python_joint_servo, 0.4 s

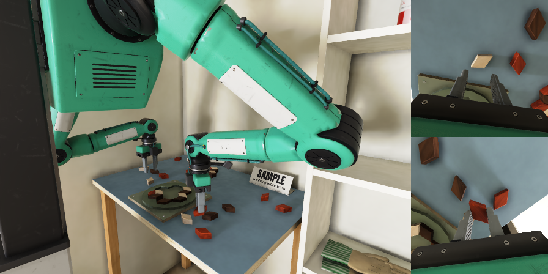R joints 48 29 -104 117 -139 80 -57, 309 -66 76, 1 0 -100, -44 -90 0, 28. L joints -20 14 8 119 17 -101 100, 327 357 77, 0 0 -100, 99 17 0, 42. Torso joints 897. Camera -94 -607 452, 60 77 -21, 79 -62 0
right.servo_j([0.844, 0.504, -1.807, 2.035, -2.426, 1.398, -0.997])
right.gripper.move(0.028)
left.servo_j([-0.345, 0.246, 0.147, 2.083, 0.289, -1.754, 1.740])
left.gripper.move(0.042)
torso.move(0.897)

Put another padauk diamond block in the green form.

right.servo_j([0.893, 0.228, -1.833, 1.854, -2.337, 1.423, -1.213])
right.gripper.move(0.000)
left.servo_j([-0.243, 0.272, 0.370, 1.899, 0.336, -1.749, 1.865])
